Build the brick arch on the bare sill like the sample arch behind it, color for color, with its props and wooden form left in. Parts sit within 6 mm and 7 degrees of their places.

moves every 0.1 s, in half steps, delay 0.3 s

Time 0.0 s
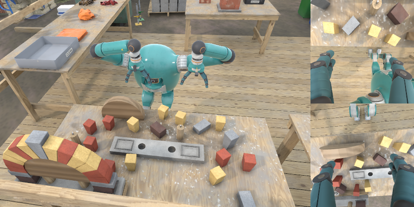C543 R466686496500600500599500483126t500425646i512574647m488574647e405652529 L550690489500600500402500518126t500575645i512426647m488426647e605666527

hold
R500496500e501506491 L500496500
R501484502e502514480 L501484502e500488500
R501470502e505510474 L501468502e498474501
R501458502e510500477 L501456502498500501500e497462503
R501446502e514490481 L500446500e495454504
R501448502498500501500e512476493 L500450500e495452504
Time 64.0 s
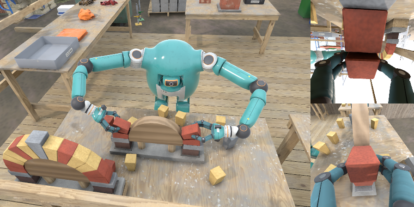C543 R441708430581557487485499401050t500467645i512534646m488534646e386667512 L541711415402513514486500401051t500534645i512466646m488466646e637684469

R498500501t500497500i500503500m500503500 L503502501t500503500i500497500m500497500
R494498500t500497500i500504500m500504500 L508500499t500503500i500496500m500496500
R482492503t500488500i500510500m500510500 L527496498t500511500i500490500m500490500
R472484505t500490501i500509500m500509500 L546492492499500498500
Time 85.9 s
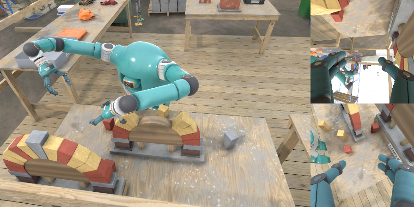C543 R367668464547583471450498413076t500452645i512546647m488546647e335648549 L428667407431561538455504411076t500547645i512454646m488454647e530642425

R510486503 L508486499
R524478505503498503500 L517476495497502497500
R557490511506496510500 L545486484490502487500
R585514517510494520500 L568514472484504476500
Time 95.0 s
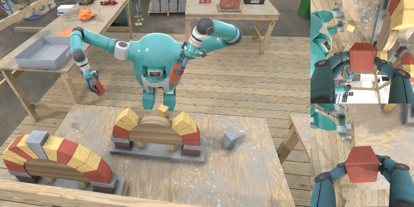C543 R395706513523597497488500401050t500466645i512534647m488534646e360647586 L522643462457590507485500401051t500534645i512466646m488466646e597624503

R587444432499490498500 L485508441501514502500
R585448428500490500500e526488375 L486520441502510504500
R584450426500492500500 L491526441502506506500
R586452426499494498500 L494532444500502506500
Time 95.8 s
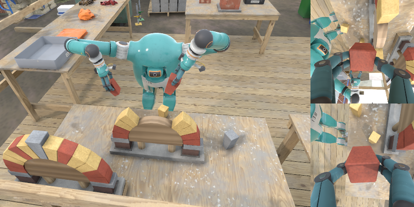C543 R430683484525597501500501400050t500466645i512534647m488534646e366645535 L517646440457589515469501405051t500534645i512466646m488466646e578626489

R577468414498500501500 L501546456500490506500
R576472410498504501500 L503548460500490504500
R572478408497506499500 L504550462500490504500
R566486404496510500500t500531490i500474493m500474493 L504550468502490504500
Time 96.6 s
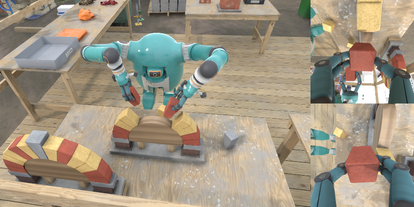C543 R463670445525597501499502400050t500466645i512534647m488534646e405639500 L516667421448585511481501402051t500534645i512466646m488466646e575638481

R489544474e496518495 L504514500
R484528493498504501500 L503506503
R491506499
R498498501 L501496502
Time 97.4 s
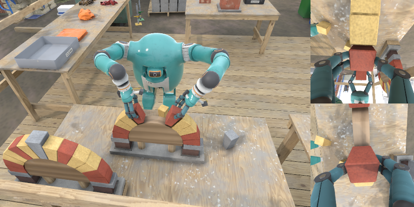C543 R468680427524597496486500401050t500466645i512534647m488534646e421644493 L518676418447584509484501401051t500534645i512466646m488466646e578642481

hold
R498508501t500516496i500486497m500487497 L503508501t500483496i500513498m500513498
R496514502t500501500i500499500m500499500 L504516500t500501500i500501500m500501500
R494510502t500499500i500501500m500501500 L504514500t500502500i500499500m500499500
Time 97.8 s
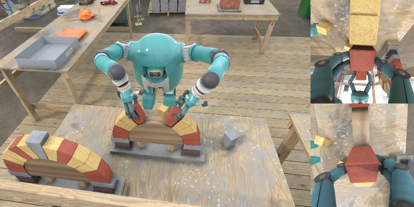C543 R468680427524597496486499401050t500466645i512534647m488534646e421644493 L518677418447584509484501401051t500534645i512466646m488466646e578642481

Rt500498500i500503500m500503500 Lt500503500i500498500m500498500
R498498501t500497500i500504500m500504500 L503498501t500502500i500496500m500496500
R496492502t500492500i500508500m500508500 L506494500502498499500t500507500i500492500m500492500
R492478501t500489500i500509500m500509500 L514478498t500511500i500490500m500490500
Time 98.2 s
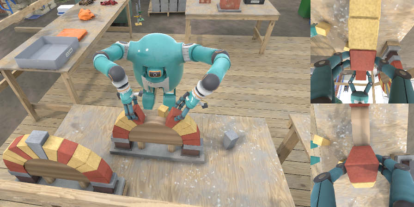C543 R467683427524597496486499401055t500464645i512536647m488535647e419645493 L519679418446584509484501401055t500537645i512465646m488465646e579643481

R486462503t500492500 L526460500500502500500t500509500
R474448521499496503500 L539442525502510499500t500505500
R460440540500490506500 L544440555506518498500
R452452563498478512500 L527474586506526500500
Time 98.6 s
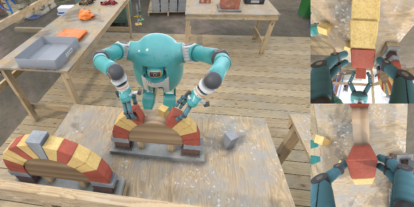C543 R466679427524597496486499401071t500455645i512543647m488543647e419644493 L521676417446584510485501401071t500545645i512457646m488457647e579642481

R452476578497466514500e426478535 L502518605507532501500
R455510581496460517500e418490538 L486552607506530504500e572514539
R465540577494460518500e424504536 L475566603503528507500e561514533
R476570568493460516500e433518527 L469576597503526507500
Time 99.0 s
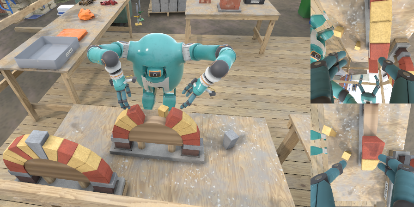C543 R457669437519598497498497400075t500453645i512545647m488545646e412638497 L528668431449584520470505405076t500548645i512454646m488454647e585638485

R487586557493458516500 L465582592504524509500
R494596548492456516500 L462586587502522510500
R500600541492456516500 L463588584500518511500
R504602535492456516500 L462590581501510508500
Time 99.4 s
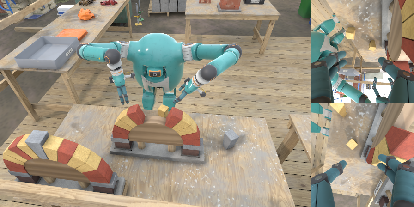C543 R450679453507600495528493404075t500453645i512545647m488545646e395639505 L523682454451581533451505413076t500548645i512454646m488454646e598642492

R508602529492458516500e492534492 L461592579500502504500
R510604524492458516500e502532488 L461594574499498503500e507518501
R511604521494460518500e511538480 L462596572498496501500
R514598518494464518500e515536479 L462596565496494502500
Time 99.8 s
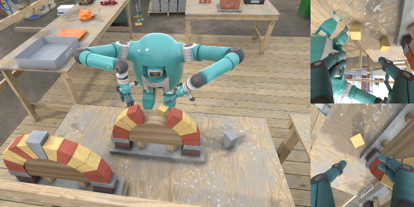C543 R450701462497599489558493419075t500453645i512545647m488545646e388647506 L515702472449577539442502419076t500548645i512454646m488454646e604648494

R512598514495470515500 L465600558
R512574508497482508500 L476580540499496503500
R507552506499492503500 L486560523
R503526503 L496532510
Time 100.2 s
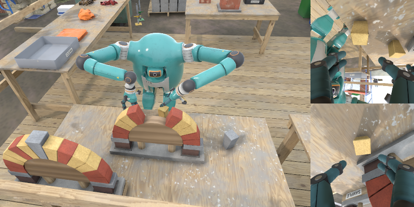C543 R453723466488598482579499439075t500453645i512545647m488545646e390654502 L506723488447577536444500417076t500548645i512454646m488454646e604653493

L499512503
R500502500
hold
hold
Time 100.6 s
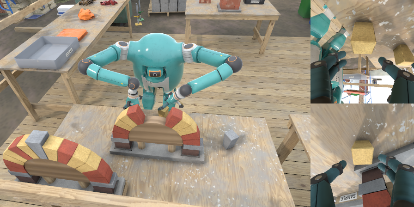C543 R454733466487597480583500444075t500453645i512545647m488545646e392660500 L504733493446577535445500416076t500548645i512454646m488454646e602658490

L500500500
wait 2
R500522500500502500500t500509500i500492500m500491500 L499526498t500491500i500509500m500509500
R500546500t500513500i500488500m500488500 L499552498t500487500i500512500m500512500
R501560497498502501500t500512500i500488500m500488500 L501564497t500487500i500512500m500512500
R501554497t500510500i500489500m500489500 L499558498i500507500m500507500
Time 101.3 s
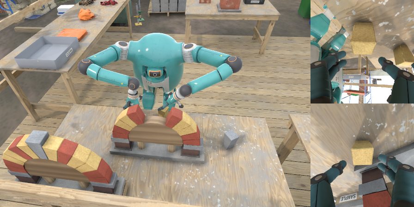C543 R454733466487597480583500444075t500453645i512545647m488545646e392661500 L504734492446577535445499416076t500548645i512454646m488454646e602658489

R501540502t500505499i500496499m500496499 L500544500t500493499i500506499m500506499
R499524503t500517496i500488498m500488498 L500526500t500482496i500515497m500514497
R498514501t500529491i500480495m500479495 L500514500t500471491i500523495m500523495
Rt500530490i500478494m500478494e502498499 L500508500499500498500t500470490i500524494m500523494
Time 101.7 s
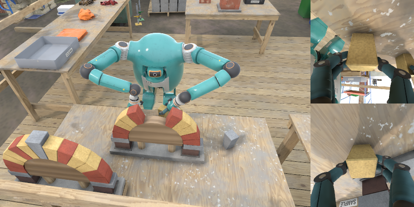C543 R454745466487597480582499443053t500464646i512535647m488535647e393667498 L504747492446576535445500416054t500536645i512464646m488465647e600665487

R500508500502500499500t500532489i500475494m500475494 Lt500468489i500525494m500525494
R500504500 L501504502
R498494501m500475494 L501494502
R498480501 L502480504
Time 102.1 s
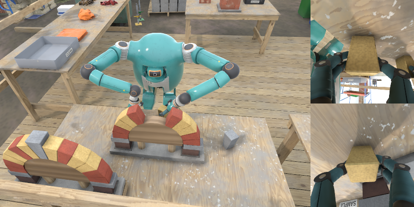C543 R454746466487597479582499443051t500466645i512534646m488534646e394668498 L504748492446577534445499416051t500534645i512466646m488467646e599666486

R499452498 L499452503
R502430499 L498430501e512456514
R503446501 L501448502
R500472500 L503474501
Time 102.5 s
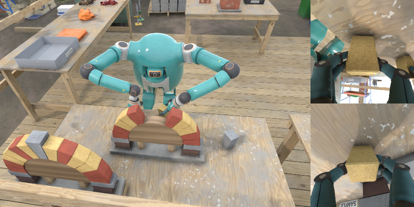C543 R454744466487597481582500443050t500466645i512534646m488534646e393668498 L504746492447577535445500416051t500534645i512466646m488467646e600666486

hold
R500496500 L499496498
hold
hold
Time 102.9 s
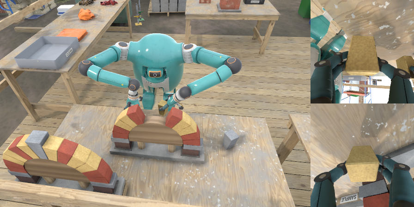C543 R454735466487597480582499443050t500466645i512534646m488534646e392662499 L504737492447577535445500416051t500534645i512466646m488467646e601660488

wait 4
L500500500
hold
hold
hold
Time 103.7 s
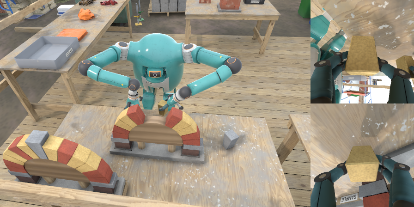C543 R454735466487597480582499443050t500466645i512534646m488534646e392662499 L504737492447577535445500416051t500534645i512466646m488467646e601659488

L499482498
L499462492
L499432477
R501496502 L500410457
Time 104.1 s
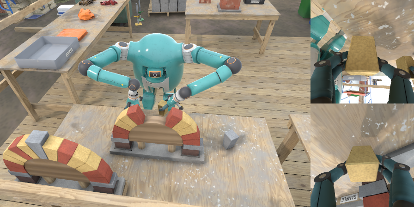C543 R454735466487597480582499443050t500466645i512534646m488534646e392662499 L504737492447577535445500416051t500534645i512466646m488467646e601660488

R503484503e499488503 L497398441
R507466506500496500500e500476504 L496396428
R511438511501486497500e497462510 L496396422502494504500
R515416515505474496500e493452516 L497402419500488506500
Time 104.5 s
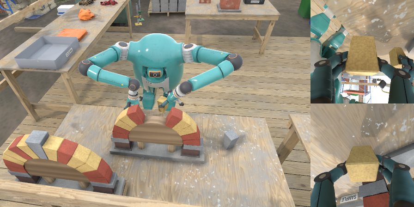C543 R454735466487597480582500443050t500466645i512534646m488534646e392662499 L503722485447577535445500416051t500534645i512466646m488466646e602655490

R521398513507458495500 L499406414501482508500
R522392512506446493500 L499408409503478512500
R523396508506442493500 L499416408503474514500
R525394503505440491500 L498416406503474514500
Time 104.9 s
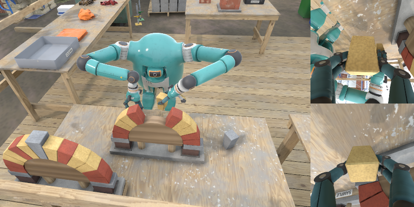C543 R457720469492598481589499455050t500466645i512534646m488534646e392655501 L502700467442575532450499413051t500534645i512466646m488466646e599649490

R525394498503438492500 L502422400505476513500
R526394494499438492500 L502430395506476515500
R529398486498440490500e516472502 L504448390504476516500e455500469
R530400479496440491500 L507470391503480514500e448508467
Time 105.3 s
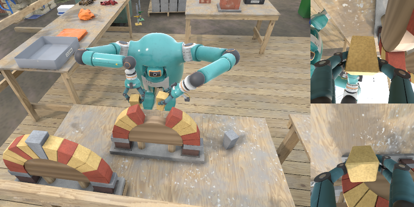C543 R462698470505599484600494498050t500466645i512534646m488534646e390647505 L501682447431568523467498406051t500534645i512466646m488466646e595646488

R531404470494442490500 L511504422503486507500e461516475
R532412461492444490500 L511530459502492504500
R532422452489446489500 L509526485
R531436444489448489500
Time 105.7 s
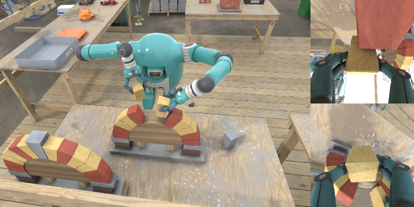C543 R469676466519597487590488542050t500466645i512534646m488534646e393641505 L502673423422560514482499402051t500534645i512466646m488467646e585647482

R526452437487450490500 L503500501
R521468431487452490500
R517484426485456491500
R515498427485458491500e553508481
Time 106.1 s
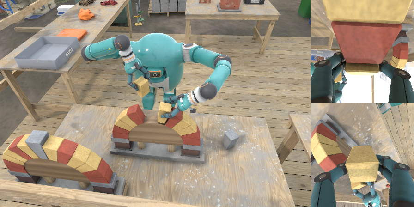C543 R476661455531595491565486574050t500466645i512534646m488534646e403639500 L503677420421560513484500401051t500534645i512466646m488467646e583650480

R512514428485460491500e549512482
R506526430483462490500e546516481
R500546433485466491500
R496554439486472493500
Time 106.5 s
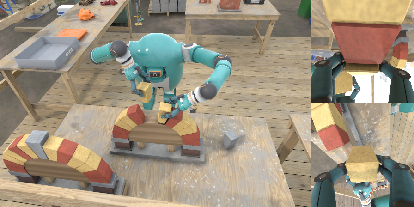C543 R480658440541591494536490593050t500466645i512534646m488534646e415641495 L503677420421560512484499401051t500534645i512466646m488467646e583650480

R492564460492484497500
R491548484
R493526499
R494508502 L499496503
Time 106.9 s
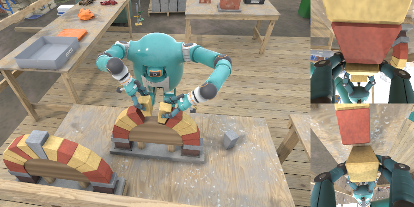C543 R480669425547588496513497599050t500466645i512534646m488534646e425646491 L503678420421560512484500401051t500534645i512466646m488467646e583650480

hold
R501498502
hold
hold
